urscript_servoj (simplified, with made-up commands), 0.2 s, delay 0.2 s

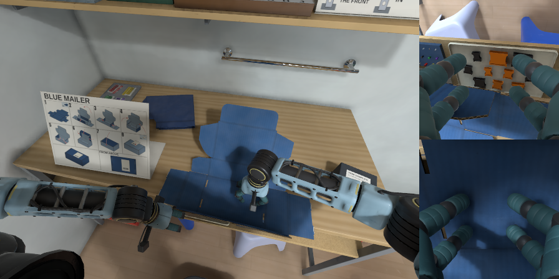R joints 61 23 -93 86 61 -74 -21, 443 -55 848, 4 0 -100, 1 100 0, 35, tips 18 -26 131, 19 25 131, -19 26 131, -19 -26 131. L joints 43 73 -93 135 35 -54 -14, 290 188 868, 20 -21 -96, 2 98 -21, 43, tips 19 30 131, 19 -29 131, -19 -29 131, -19 30 131. Torso joints 800. Base. Camera 125 20 1497, 64 15 -75, 24 -97 0
right: servoj([1.0697, 0.3943, -1.6252, 1.5033, 1.0705, -1.2883, -0.3651])
right: rq_move(176)
right: set_thumb([0.018, -0.026, 0.131])
right: set_index([0.019, 0.025, 0.131])
right: set_middle([-0.019, 0.026, 0.131])
right: set_ring([-0.019, -0.026, 0.131])
left: servoj([0.7466, 1.2696, -1.6153, 2.3620, 0.6143, -0.9462, -0.2410])
left: rq_move(158)
left: set_thumb([0.019, 0.030, 0.131])
left: set_index([0.019, -0.029, 0.131])
left: set_middle([-0.019, -0.029, 0.131])
left: set_ring([-0.019, 0.030, 0.131])
set_torso([0.800])
set_base([0.000, 0.000, 0.0000])

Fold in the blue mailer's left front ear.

right: servoj([1.0567, 0.3936, -1.6355, 1.4947, 1.0511, -1.2664, -0.3601])
right: rq_move(179)
right: set_thumb([0.018, -0.024, 0.132])
right: set_index([0.019, 0.025, 0.132])
left: servoj([0.8108, 1.2330, -1.5656, 2.1979, 0.8504, -0.8363, -0.4284])
left: rq_move(157)
left: set_thumb([0.019, 0.029, 0.131])
left: set_middle([-0.019, -0.030, 0.131])
left: set_ring([-0.019, 0.029, 0.132])
set_base([0.000, 0.000, 0.0002])
